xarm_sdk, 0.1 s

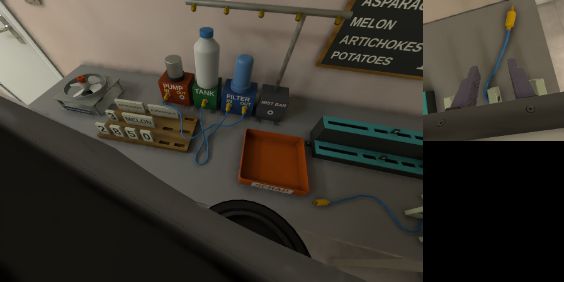R 624 -588 96, 11 -58 -80, -98 -19 0, 40. Base. Camera 235 32 558, 52 26 -81, 44 -90 0
arm.set_servo_cartesian([623.9, -587.9, 96.1, 179.8, -36.5, -78.9])
arm.set_gripper_position(312)
base.move(0.0, 0.0, 0.0)

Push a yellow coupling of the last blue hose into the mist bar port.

arm.set_servo_cartesian([614.2, -639.3, 85.7, 180.1, -37.0, -87.5])
base.move(0.0, 0.2, 0.0)
